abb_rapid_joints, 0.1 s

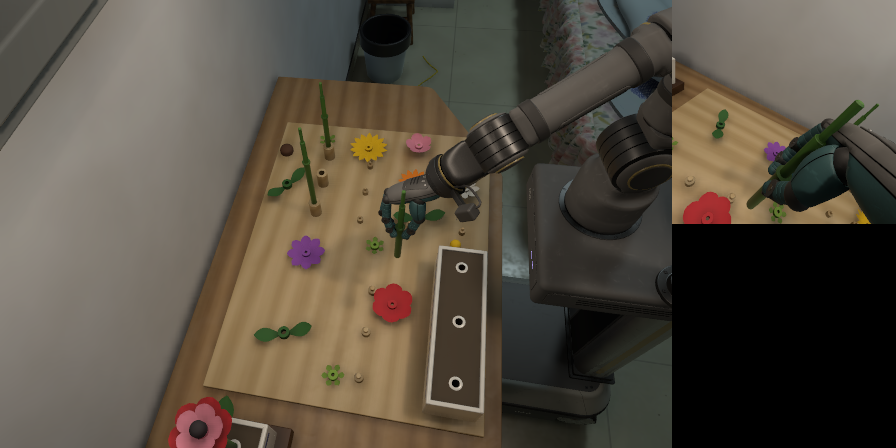R joints -12 -7 16 125 -24 27 64, 431 188 218, 6 28 -96, 98 -20 0, 6, tips 13 27 104, 18 46 105, 3 47 106. Torso joints 573. Base. Camera 411 587 878, 16 -51 -85, -98 -18 -7
MoveAbsJ [-12.5,-7.5,16.0,124.6,-24.0,26.6,64.5], vmax, fine, tool0;
g_MoveTo 6.2;
Set_thumb [13.2,27.3,104.4];
Set_index [18.1,45.6,104.8];
Set_middle [3.3,46.6,105.5];
Set_torso [572.8];
Set_base [0.0,0.0,0.0];

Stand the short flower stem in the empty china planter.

MoveAbsJ [-17.9,-8.4,19.8,123.8,-20.4,28.1,60.6], vmax, fine, tool0;
g_MoveTo 2.3;
Set_thumb [13.0,29.2,104.2];
Set_index [17.8,44.3,105.0];
Set_middle [3.5,44.8,105.3];
Set_base [-0.1,0.0,0.0];
